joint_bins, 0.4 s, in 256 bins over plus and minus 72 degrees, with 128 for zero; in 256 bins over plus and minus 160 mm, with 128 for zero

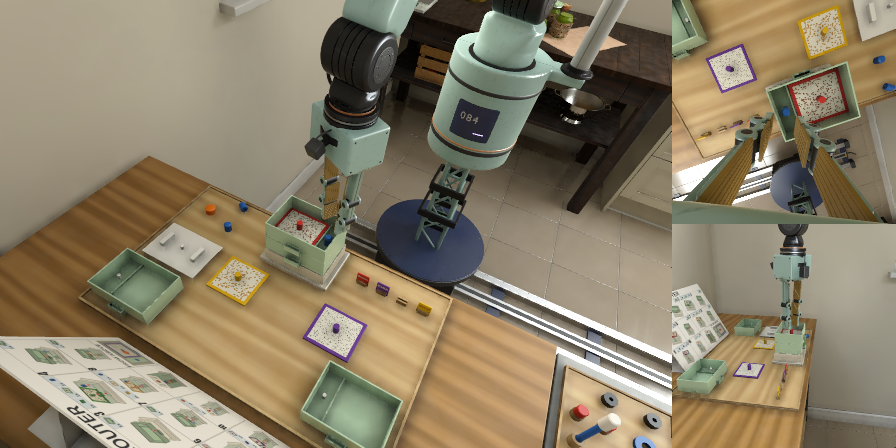R joints 11 44 105 -1 31 18, 782 -146 185, 1 -1 -100, -47 -88 0, 37. Torso joints 259. Base. Camera 1316 78 784, -63 -26 -73, -47 88 9

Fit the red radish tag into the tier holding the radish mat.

119 132 133 129 120 108 53 128 128 128 128
